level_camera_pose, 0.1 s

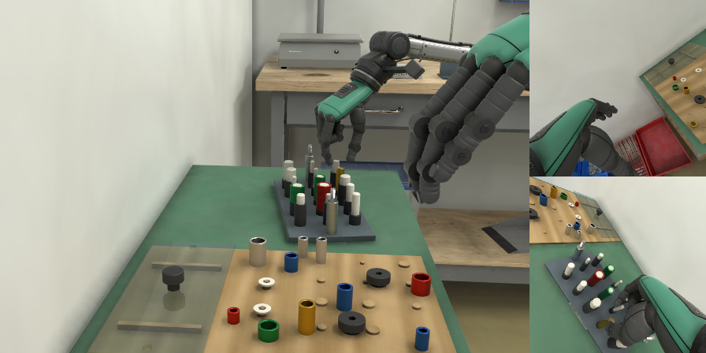R 138 316 1086, 0 100 3, -90 1 -43, 17, tips 16 23 124, 16 68 125, 6 44 66, -10 42 59, -21 40 54. L 168 132 406, 0 100 -1, 100 0 -2, 96, tips 15 12 123, 21 -106 124, 4 -106 125, -13 -107 122, -28 -104 102. Base. Camera 1227, 0 31 95, 100 -1 0
R535579522500600503410501457017t500500500i500500500m500500500r500500500l500500500 L542533351500600499600500498096t500500500i500500500m500500500r500500500l500500500 B500500500

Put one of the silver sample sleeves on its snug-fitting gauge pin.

R532574511500600503411501454017t499501500i500501500m500500506r500500504l501499504
